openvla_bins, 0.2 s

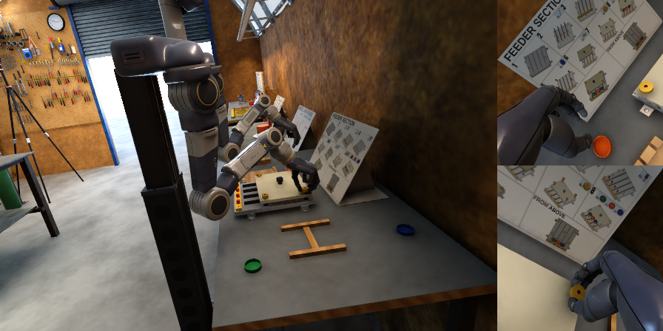R 208 82 1032, 12 91 39, 99 -11 -5, 17, tips 16 29 125, 24 60 126, 6 63 125, -10 43 57, -22 42 51. L 196 -99 1350, 13 94 33, -95 2 32, 27, tips 15 -26 124, 24 -68 126, 6 -68 125, -10 -41 66, -21 -39 59. Base. Camera 519, -14 -93 -33

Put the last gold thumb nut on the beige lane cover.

128 128 128 128 130 128 7 128 128 128 128 128 128 128 128 128 128 128 128 128 128 128 128 128 128 128 128 128 71 128 128 128 128 128 128 128 128 128 128 128 128 128 128 128 128 128 128
